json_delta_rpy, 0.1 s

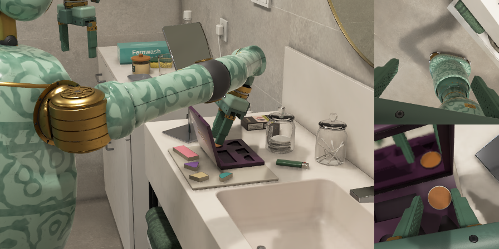R 606 -119 45, -31 21 -93, 55 84 0, 43. L 452 248 243, 0 0 -100, 0 -100 0, 110. Base. Camera -527 -1088 603, 68 65 -33, 69 -73 0

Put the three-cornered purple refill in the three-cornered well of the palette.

{"right": {"position": {"x": -2.3, "y": -19.2, "z": 2.9}, "rotation": {"roll": 0.3, "pitch": -0.1, "yaw": -3.7}}}
